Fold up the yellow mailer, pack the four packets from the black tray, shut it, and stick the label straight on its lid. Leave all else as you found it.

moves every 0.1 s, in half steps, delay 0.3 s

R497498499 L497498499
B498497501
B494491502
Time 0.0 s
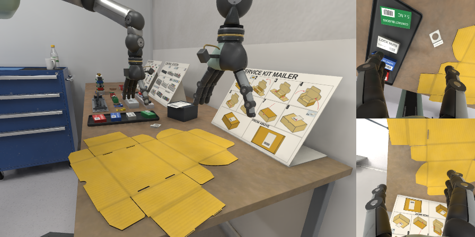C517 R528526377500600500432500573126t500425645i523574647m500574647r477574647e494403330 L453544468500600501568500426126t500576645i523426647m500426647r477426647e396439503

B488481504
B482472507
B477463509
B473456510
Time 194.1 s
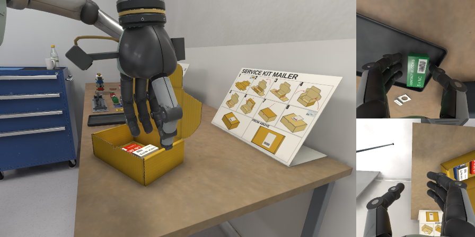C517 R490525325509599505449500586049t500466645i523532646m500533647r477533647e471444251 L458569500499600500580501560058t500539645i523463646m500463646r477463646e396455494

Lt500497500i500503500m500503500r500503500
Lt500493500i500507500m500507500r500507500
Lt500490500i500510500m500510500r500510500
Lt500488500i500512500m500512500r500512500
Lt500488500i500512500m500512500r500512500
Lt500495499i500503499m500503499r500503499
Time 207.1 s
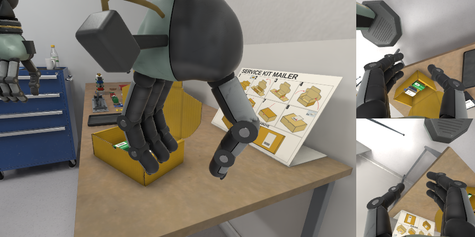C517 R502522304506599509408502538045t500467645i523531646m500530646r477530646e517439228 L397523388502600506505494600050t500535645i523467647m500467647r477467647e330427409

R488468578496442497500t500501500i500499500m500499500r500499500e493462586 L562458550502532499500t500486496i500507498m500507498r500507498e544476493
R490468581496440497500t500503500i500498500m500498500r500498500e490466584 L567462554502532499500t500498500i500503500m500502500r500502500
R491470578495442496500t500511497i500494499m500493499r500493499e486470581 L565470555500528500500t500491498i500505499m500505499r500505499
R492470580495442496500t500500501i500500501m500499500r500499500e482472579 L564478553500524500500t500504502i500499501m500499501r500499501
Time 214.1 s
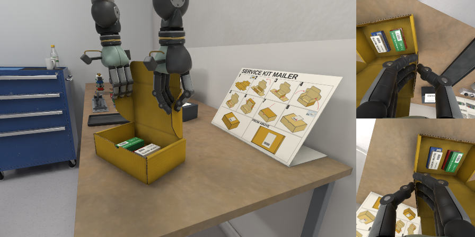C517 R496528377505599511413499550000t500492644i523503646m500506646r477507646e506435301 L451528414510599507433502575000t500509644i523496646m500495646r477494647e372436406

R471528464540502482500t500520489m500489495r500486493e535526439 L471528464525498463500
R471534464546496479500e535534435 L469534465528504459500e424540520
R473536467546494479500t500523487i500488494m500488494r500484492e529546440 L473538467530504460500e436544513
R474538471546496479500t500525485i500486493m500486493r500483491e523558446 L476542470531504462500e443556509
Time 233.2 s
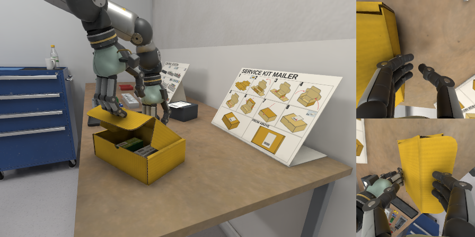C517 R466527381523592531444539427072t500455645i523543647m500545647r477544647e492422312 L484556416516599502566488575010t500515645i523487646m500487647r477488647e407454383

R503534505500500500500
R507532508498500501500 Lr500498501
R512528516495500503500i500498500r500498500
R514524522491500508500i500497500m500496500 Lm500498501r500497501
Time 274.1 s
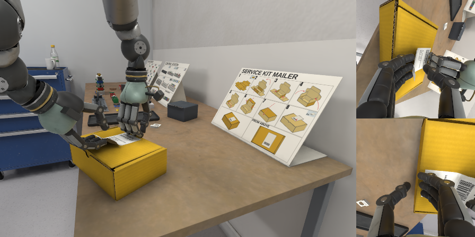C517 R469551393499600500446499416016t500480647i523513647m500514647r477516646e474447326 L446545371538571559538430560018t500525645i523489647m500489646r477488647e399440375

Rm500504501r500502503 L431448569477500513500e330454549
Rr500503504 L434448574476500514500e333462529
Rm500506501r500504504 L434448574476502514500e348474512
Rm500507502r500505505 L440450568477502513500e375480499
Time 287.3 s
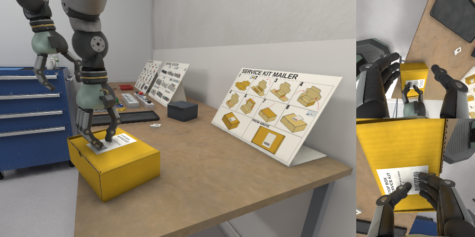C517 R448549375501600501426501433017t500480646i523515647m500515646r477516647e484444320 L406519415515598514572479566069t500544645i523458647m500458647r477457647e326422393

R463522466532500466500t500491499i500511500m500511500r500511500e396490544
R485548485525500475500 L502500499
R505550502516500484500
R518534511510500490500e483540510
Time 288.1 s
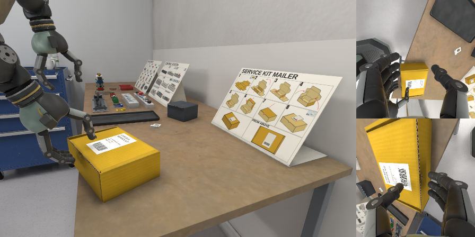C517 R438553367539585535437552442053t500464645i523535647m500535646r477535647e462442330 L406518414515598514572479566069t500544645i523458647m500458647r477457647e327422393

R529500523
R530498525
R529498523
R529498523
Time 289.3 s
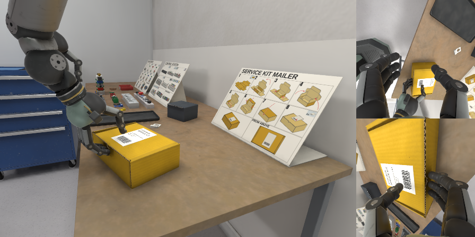C517 R453554381539585535437553443054t500464645i523535647m500535647r477535647e471443327 L406518414515598514572479566069t500544645i523458647m500458647r477457647e326422393

hold
L500498496
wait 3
R486478478t500496500i500503500m500503500r500503500
R474456457498500501500t500493500i500507500m500507500r500507500
R497438437494500506500t500490500i500510500m500510500r500510500e537448477
R532428422489500513500t500488500i500511500m500511500r500511500e576432451
R559426417485500518500t500487500i500512500m500512500r500511500
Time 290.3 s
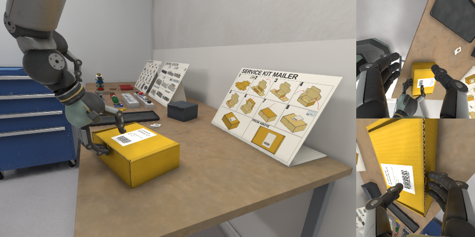C517 R452552379539585535437553443055t500463645i523536647m500536647r477536647e471442326 L406518414515598514572479566069t500544645i523458647m500458647r477457647e326422393

R569426414482500517500t500487500i500512500m500512500r500512500 L504498495
R569426415482502517500t500488500i500511500m500511500r500511500
R568424416482502517500t500492500
R566424417482500517500
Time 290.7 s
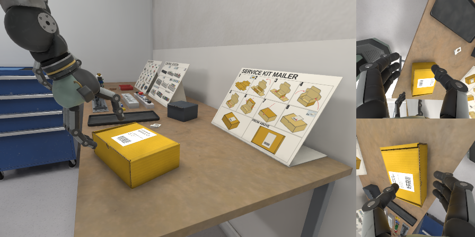C517 R456538364532590530434544439078t500451645i523548647m500548647r477548647e485428317 L406518414516598514572479566069t500544645i523458647m500458647r477457647e326422393

R560430423484500516500e567462378
R539456451490500510500
R514484481496500505500
hold
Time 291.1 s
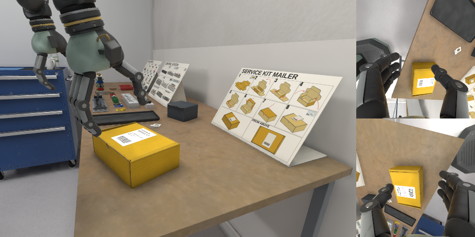C517 R471522346520596518429527435099t500441645i523558647m500558647r477558647e505418292 L407518414515598514572479566069t500544645i523458647m500458647r477457647e326422393

hold
hold
hold
hold
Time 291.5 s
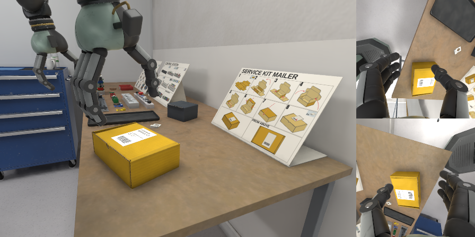C517 R476516340515598514428521434100t500440645i523558647m500558647r477558647e510415282 L407518414515598514572479566069t500544645i523458647m500458647r477457647e326422393

L498496497
hold
hold
hold
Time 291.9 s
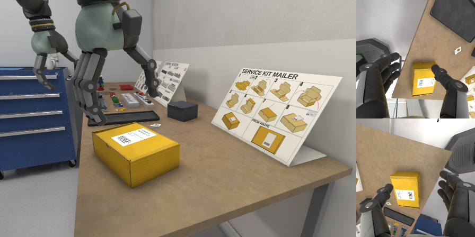C517 R475516340515598514428521434100t500440645i523558647m500558647r477558647e510415282 L407518414515598514572479566069t500544645i523458647m500458647r477457647e326422393

hold
hold
hold
hold
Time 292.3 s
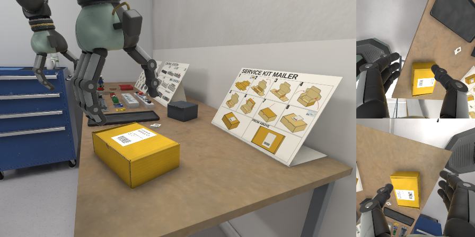C517 R475516340515598514428521434100t500440645i523558647m500558647r477558647e510415282 L406518414515598514572479566069t500544645i523458647m500458647r477457647e326422392

hold
hold
hold
hold
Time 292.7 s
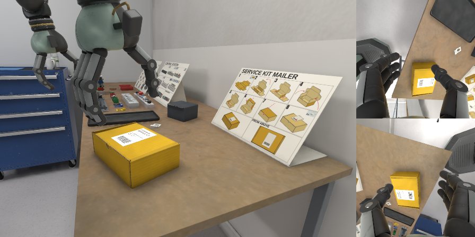C517 R475516340515598514428521434100t500440645i523558647m500558647r477558647e510415282 L406518414515598514572479566069t500544645i523458647m500458647r477457647e326422392

done
